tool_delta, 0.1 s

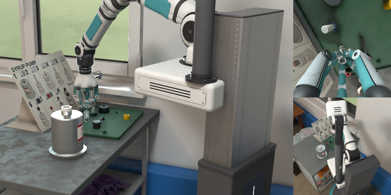R -253 615 1865, 0 100 0, 2 0 -100, 17, tips 0 -15 148, 15 -5 148, 10 14 148, -10 14 148, -16 -5 148. Base. Camera 692, 1 29 96, 100 -2 0

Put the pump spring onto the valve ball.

R500500501500500500484t500507495i491503493m494490493r506491493l510503493 B500500500
